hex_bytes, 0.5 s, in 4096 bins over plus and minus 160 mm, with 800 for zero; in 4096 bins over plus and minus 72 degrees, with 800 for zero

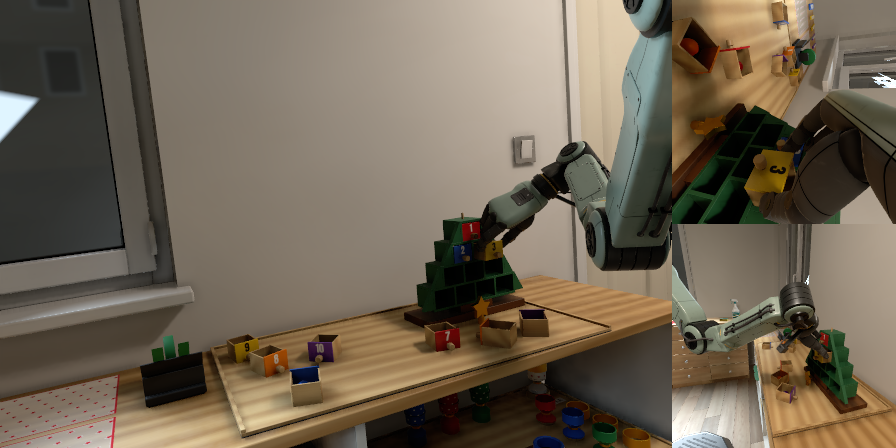R 359 201 1112, -29 72 63, -91 1 -42, 29, tips 20 23 149, 20 89 150, 8 54 76, -13 52 67. Base. Camera 391, -1 10 99, 100 10 0

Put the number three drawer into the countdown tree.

77A7FD88A800800800DFE800800800800800800800800800800800800800800800
